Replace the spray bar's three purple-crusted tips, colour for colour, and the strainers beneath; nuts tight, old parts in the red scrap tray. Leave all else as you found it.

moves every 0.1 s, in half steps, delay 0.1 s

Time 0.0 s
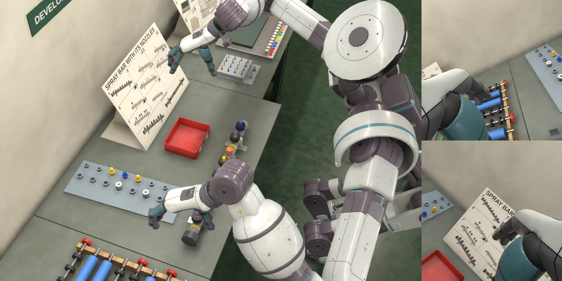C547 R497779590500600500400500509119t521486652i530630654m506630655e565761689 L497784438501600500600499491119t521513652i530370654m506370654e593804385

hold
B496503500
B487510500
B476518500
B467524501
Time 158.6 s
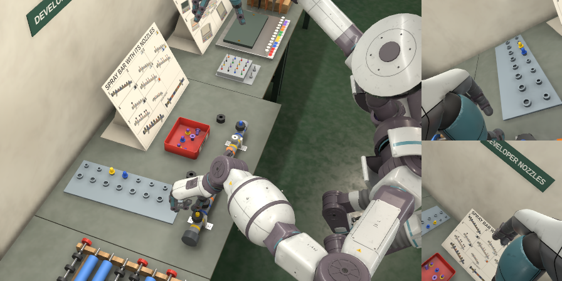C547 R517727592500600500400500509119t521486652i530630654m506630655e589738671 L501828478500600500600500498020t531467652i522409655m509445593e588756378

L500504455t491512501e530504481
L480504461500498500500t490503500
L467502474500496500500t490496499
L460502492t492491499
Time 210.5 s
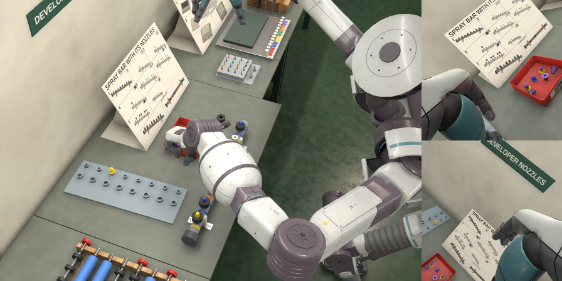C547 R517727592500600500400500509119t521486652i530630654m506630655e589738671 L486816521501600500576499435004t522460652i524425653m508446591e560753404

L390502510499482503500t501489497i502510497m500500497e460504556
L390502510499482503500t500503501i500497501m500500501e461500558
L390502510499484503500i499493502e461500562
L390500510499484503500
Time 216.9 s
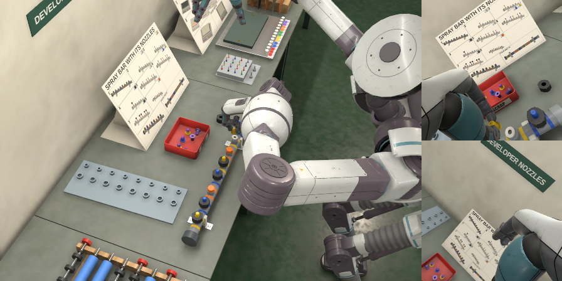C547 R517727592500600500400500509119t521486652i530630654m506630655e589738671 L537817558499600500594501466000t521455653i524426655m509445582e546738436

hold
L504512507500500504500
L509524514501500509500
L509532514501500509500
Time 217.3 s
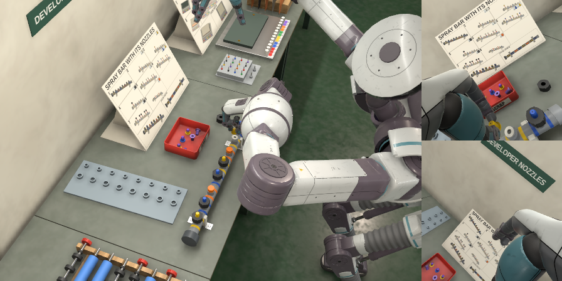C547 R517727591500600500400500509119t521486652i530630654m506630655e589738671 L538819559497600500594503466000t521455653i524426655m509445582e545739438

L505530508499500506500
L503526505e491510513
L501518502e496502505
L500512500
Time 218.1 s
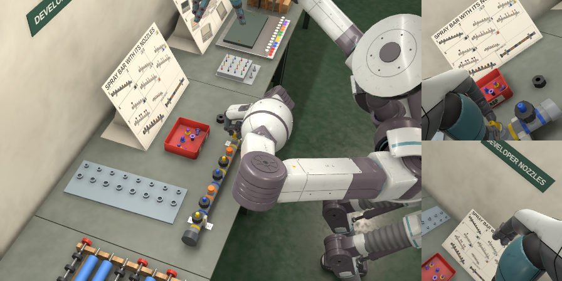C547 R517727592500600500400500509119t521486652i530630654m506630655e589738671 L538826560494600500594506466000t521455654i524426655m509445581e543742442

Lt500501500i500499500
Lt500501500i500499500
Lt500503500i499497500
Lt500508500i499495500m500500503
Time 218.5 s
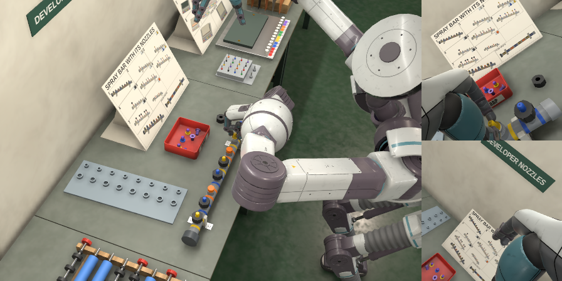C547 R517727592500600500400500509119t521486652i530630654m506630655e589738671 L538827560494600500594506466002t521457653i524424655m509445582e543743442

hold
Lt501504500i500498500
Li500501500m500500503
Li500501500
Lm500500503
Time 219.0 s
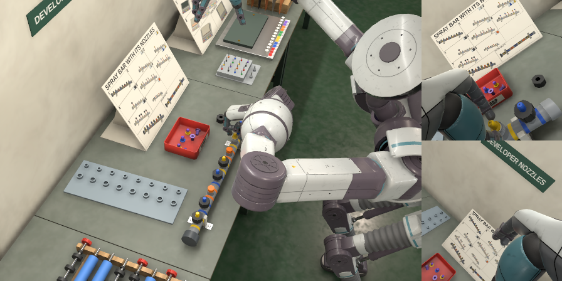C547 R517727592500600500400500509119t521486652i530630654m506630655e589738671 L538827560494600500594506466010t522464653i523421655m509445587e543743442

Lm500500503
hold
L500496500t500501500i500498500m500500503
L500476500t500505500i499495500m500500503
L499454506t500508500i499492500
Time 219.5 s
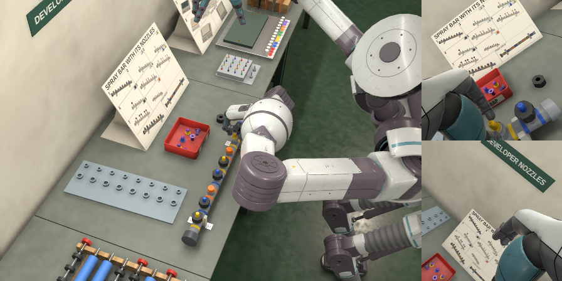C547 R517727592500600500400500509119t521486652i530630654m506630655e589738671 L538825560494600500594506466012t521465653i523419655m509446591e543742441

L490448530502496499500t500510500i499490500m500500502e503464524
L482458558501494497500t500508500i499492500
L474474583501492497500t500505500
L469492593500490496500e479498594
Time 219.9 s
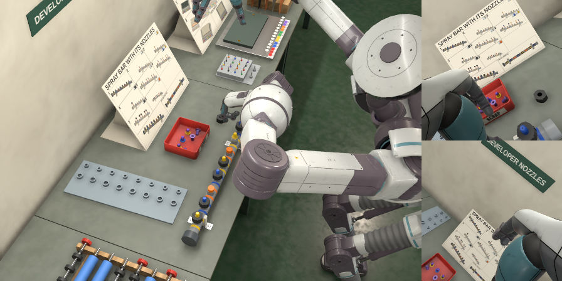C547 R517727591500600500400500509119t521486652i530630654m506630655e589738671 L535816571495600500595505470027t521475653i522408655m509446593e542737451

L466502595501490497500e483500603
L469510593501492497500e484508595
L473532581502492499500e486524590
L477556569502492499500e484542576
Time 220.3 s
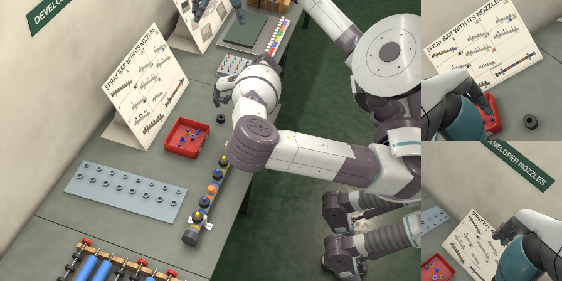C547 R517727592500600500400500509119t521486652i530630654m506630655e589738671 L529819590498600499597501477028t521476653i522408655m509446593e538739472

L482574549502492499500e485550559
L487580532502492499500e487548546
L492572517502494499500e493540533
L496554512e494534520
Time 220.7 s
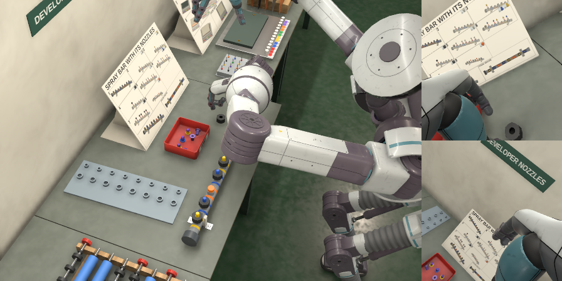C547 R517727592500600500400500509119t521486652i530630654m506630655e589738671 L526835599501600499598499482028t521476653i522408655m509446593e536748483

L497528507501498502500
hold
hold
hold
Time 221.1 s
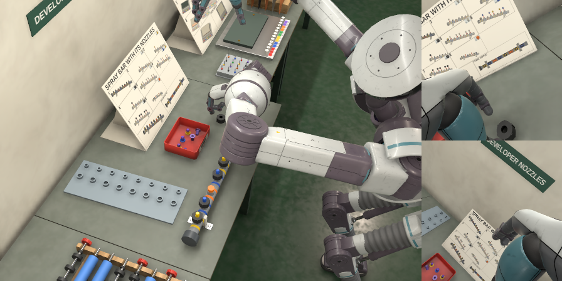C547 R517727592500600500400500509119t521486652i530630654m506630655e589738671 L526838600500600500599500483028t521476653i522408655m509446593e536751484

L502516506
L504532514
L503538512
L502534506
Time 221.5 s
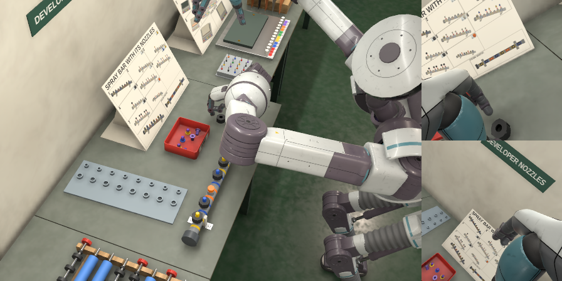C547 R517727592500600500400500509119t521486652i530630654m506630655e589738671 L526843602500600500599500483028t521476653i522408655m509446593e535754487

L500526500e499512506
L500516500e499506503
L500506500
hold
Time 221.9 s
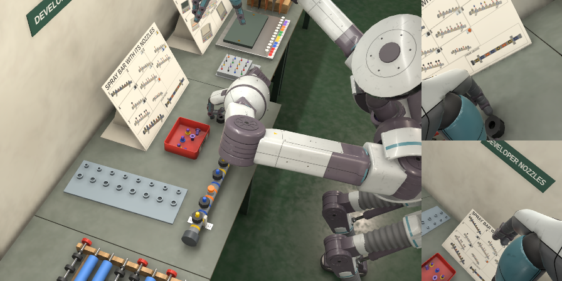C547 R517727591500600500400500509119t521486652i530630654m506630655e589738671 L526847602500600500599500483028t521476653i522408655m509446593e535757488

hold
Lt500494500i500504500
Lt500493500i501506500
hold
Lt500495500i501506500
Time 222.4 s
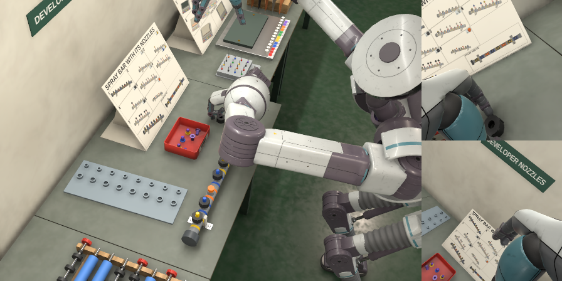C547 R517727592500600500400500509119t521486652i530630654m506630655e589738671 L526847602500600500599500483021t521470653i522412655m509446593e535757488

Lt500496500i500505500
Lt500496500i500505500
Lt500498499i500503499
Lt500493498i501508498m500500497
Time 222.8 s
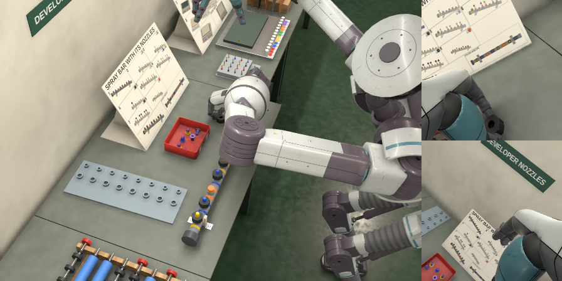C547 R517727592500600500400500509119t521486652i530630654m506630655e589738671 L526847602500600500599500483016t521468654i523417655m509446593e535757488

Lt501487497i502512497m500501496
Lt501486497i502513497m500501496
Lt501486497i502513497m500500496
Li502514497m500500496
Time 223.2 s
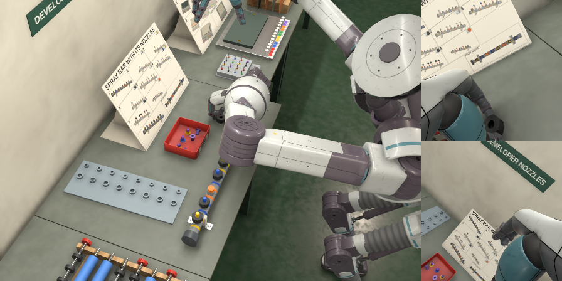C547 R517727592500600500400500509119t521486652i530630654m506630655e589738671 L526847602500600500599500483014t521466653i523418655m509446588e535757488

Lm500500496
Lm500500496
hold
L500494500m500500496
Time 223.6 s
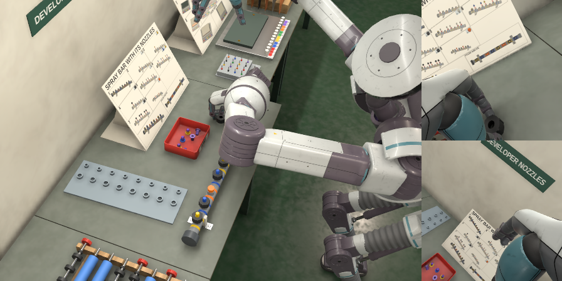C547 R517727592500600500400500509119t521486652i530630654m506630655e589738671 L526847602500600500599500483014t521466653i523418655m509446583e535757488

L500480500
L500460500500496500500e503476498
L500438500500488500500t502486496m500499498e507460503
L500418500500476500500e509452511
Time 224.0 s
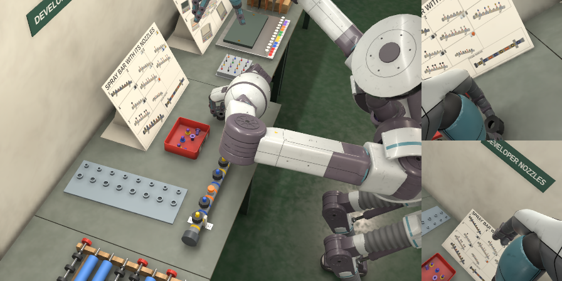C547 R517727591500600500400500509119t521486652i530630654m506630655e589738671 L526839602500600500599500487014t521466653i523418655m509446580e536752488

L502404499500468500500e513450520
L506404484500462500500e514446515
L515416460499460498500e513446494
L524442433499460498500
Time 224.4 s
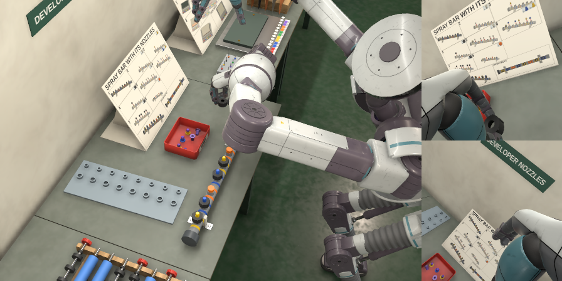C547 R517727592500600500400500509119t521486652i530630654m506630655e589738671 L528820598500600501599500513014t521466653i523418655m509445579e538741488

L529472411497460499500
L531492400497460499500e500492451
L534502396499462498500e501494445
L533504399499462498500e509472451
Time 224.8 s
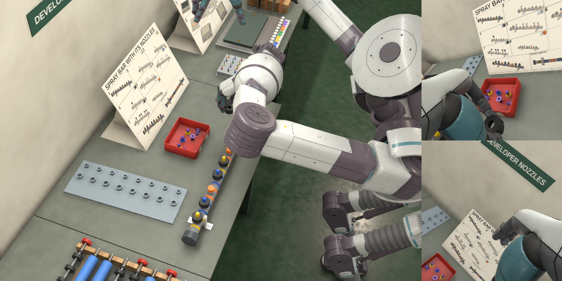C547 R517727592500600500400500509119t521486652i530630654m506630655e589738671 L534816578499600502591500541014t521466653i523418655m509445579e538738478

L532502404496462498500e517452459
L528500416496468498500e514464463
L524502433496478498500e511474465
L514502455497488499500e510476479
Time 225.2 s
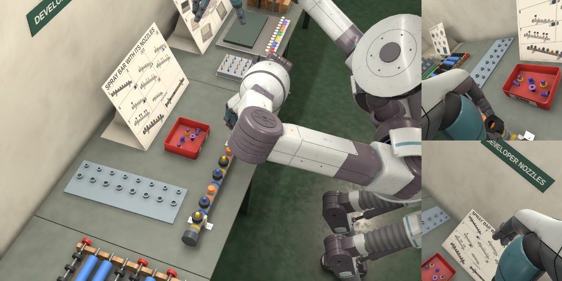C547 R517727592500600500400500509119t521486652i530630654m506630655e589738671 L540816560499600501580500560014t521466653i523418655m509445579e541731468

L506502480497494499500e507484496
Le502494499
hold
L500500500499500498500
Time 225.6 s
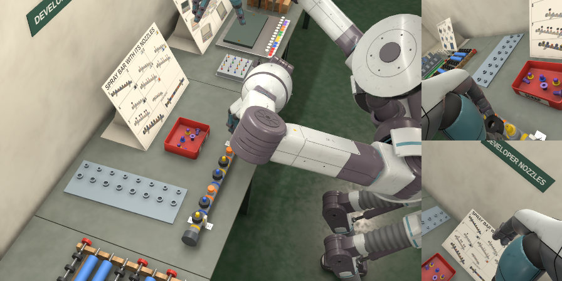C547 R517727592500600500400500509119t521486652i530630654m506630655e589738671 L541817557499600500579500562014t521466653i523418655m509445579e542729467

L497504502
L491514508
L488522515
L488524515
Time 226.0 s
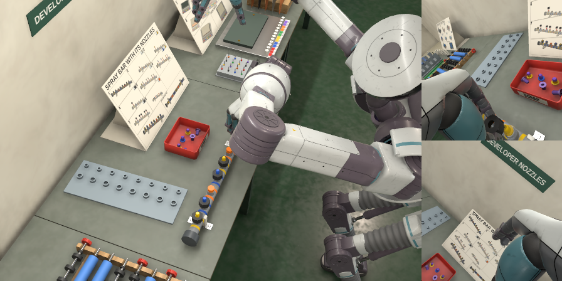C547 R517727591500600500400500509119t521486652i530630654m506630655e589738671 L539819559500600500578500562014t521466653i523418655m509445579e541731469

L490526511
L496530505
L500528500
L500522500e497506502
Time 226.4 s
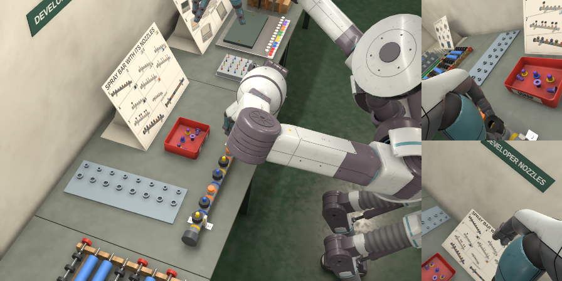C547 R517727592500600500400500509119t521486652i530630654m506630655e589738671 L538825560500600500578500562014t521466653i523418655m509445579e540735471

L500518500
L500516500
L500514500500508500500
L500506500500524500500
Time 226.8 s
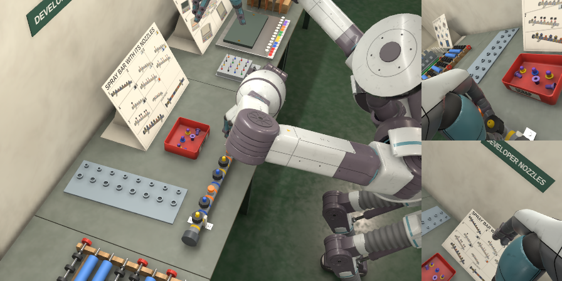C547 R517727592500600500400500509119t521486652i530630654m506630655e589738671 L538828560500600500580500560014t522467653i523418655m509445579e539736472

L500504500500534500500
L499504498500538500500
L499504498500538500500e505494464
L499504498502538499500
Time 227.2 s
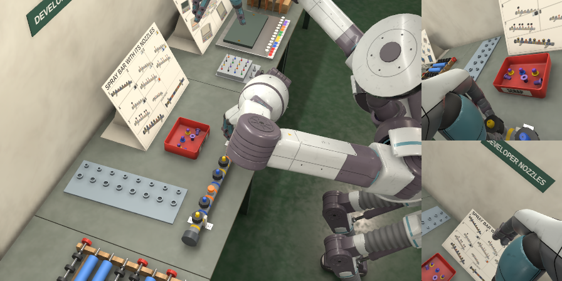C547 R517727592500600500400500509119t521486652i530630654m506630655e589738671 L538828560500600499593501538014t522467653i523419655m509445579e540735466

L500504500502538499500
L499502498500540500500e508496460
L499502498500540500500
L500504500502538499500
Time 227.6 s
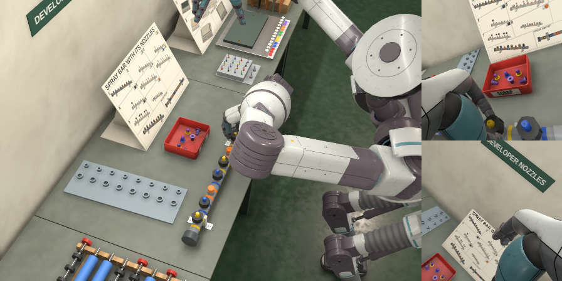C547 R517727592500600500400500509119t521486652i530630654m506630655e589738671 L538828560500600499599500510014t523467653i523418655m509445579e542734458

L499504498502538499500e508504450
L499502498502538499500
L500502500500530500500t500493499i501507499
Lt499500500i499500500
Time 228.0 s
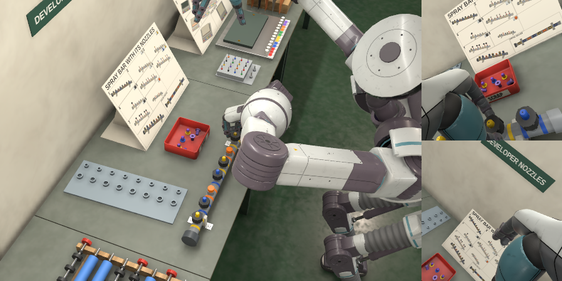C547 R517727591500600500400500509119t521486652i530630654m506630655e589738671 L538828560500600500599500485015t523467653i523418655m509445579e543734449

Li500499500
L499504498502502499500t500501500
L499502498i500500499
Lt500501500i500499500
